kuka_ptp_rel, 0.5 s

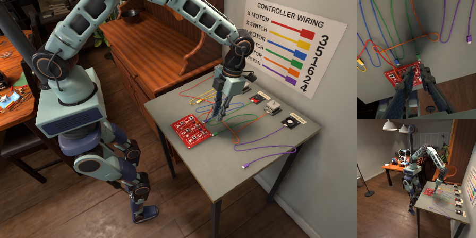R joints 23 51 -3 79 -3 63 -27, 501 -244 933, -24 2 -97, 5 -100 -3, 18. Torso joints 430. Base. Camera 227 -716 1507, 16 66 -73, 92 -36 -12

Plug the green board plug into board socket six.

PTP_REL {A1 -3.47, A2 24.53, A3 -2.72, A4 -37.67, A5 -3.12, A6 29.74, A7 3.76}
